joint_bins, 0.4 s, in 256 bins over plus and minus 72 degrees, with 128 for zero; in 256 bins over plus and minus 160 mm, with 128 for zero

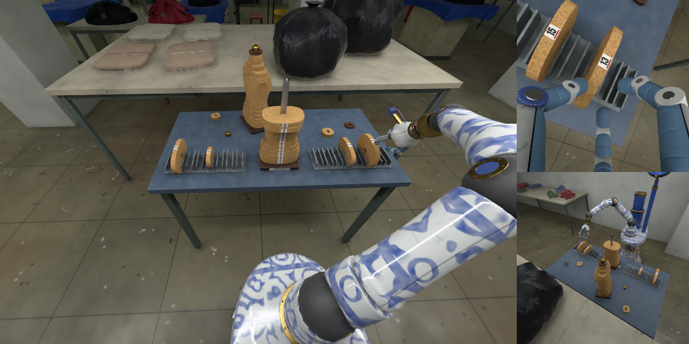R joints 78 40 44 80 -5 41 50, 544 -418 149, 58 -6 -81, -8 -100 1, 39, tips 0 -28 147, 24 14 146, -24 14 147. Torso joints 342. Base. Head -7 49. Camera 18 141 644, 66 -8 -75, -12 -99 0

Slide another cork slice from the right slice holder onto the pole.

127 129 127 128 128 127 128 71 128 128 128 128 128 128 128 128 128 128 128 128 128 128 128
